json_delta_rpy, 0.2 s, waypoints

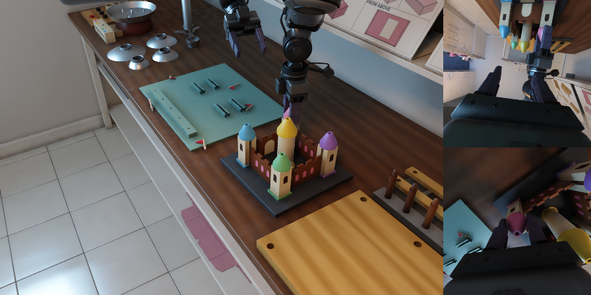R 395 92 118, -1 0 -100, -2 -100 0, 42. L 306 210 272, 7 -91 -42, 100 7 1, 64. Base. Camera 67 -816 748, 11 78 -61, 98 -17 -4

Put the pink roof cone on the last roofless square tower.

{"right": {"position": {"x": -0.2, "y": -0.1, "z": -0.7}, "rotation": {"roll": -0.1, "pitch": 0.0, "yaw": 0.0}, "grip": 0.70}, "left": {"position": {"x": 0.0, "y": 0.3, "z": 0.3}}, "base": {"forward": -0.1, "left": 0.0, "turn_left": 0.0}}
